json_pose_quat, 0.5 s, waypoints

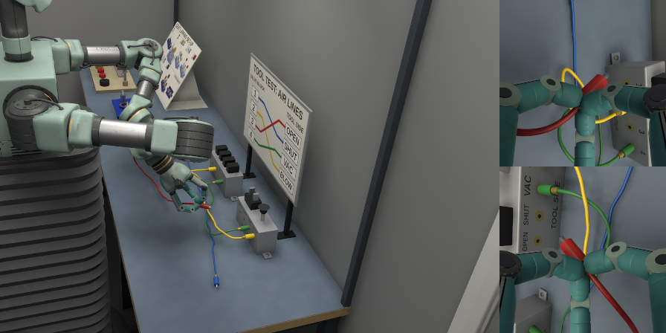R 460 -196 99, 60 -31 -74, -65 36 -68, 3, tips 0 -7 129, 11 4 132, -9 2 133. L 461 125 100, 60 31 -73, 64 36 68, 3, tips 0 6 128, 11 -3 133, -10 -3 132. Base. Camera 102 -1358 974, 34 79 -52, 93 -34 9
{"right": {"position": [0.460, -0.196, 0.099], "rotation": [0.190, -0.476, 0.801, -0.309], "gripper": 0.003, "thumb": [0.000, -0.007, 0.129], "index": [0.011, 0.004, 0.132], "middle": [-0.009, 0.002, 0.133]}, "left": {"position": [0.461, 0.125, 0.100], "rotation": [0.191, 0.476, 0.801, 0.310], "gripper": 0.003, "thumb": [0.000, 0.006, 0.128], "index": [0.011, -0.003, 0.133], "middle": [-0.010, -0.003, 0.132]}, "base": [0.000, 0.000, 0.000]}

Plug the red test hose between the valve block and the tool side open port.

{"right": {"position": [0.514, -0.190, 0.069], "rotation": [0.256, -0.637, 0.675, -0.268], "gripper": 0.000, "thumb": [0.000, -0.003, 0.126], "index": [-0.005, -0.002, 0.120], "middle": [0.007, -0.004, 0.119]}, "left": {"position": [0.516, 0.027, 0.070], "rotation": [0.258, 0.638, 0.674, 0.270], "gripper": 0.000, "thumb": [0.000, 0.003, 0.126], "index": [-0.006, 0.003, 0.119], "middle": [0.006, 0.003, 0.120]}}
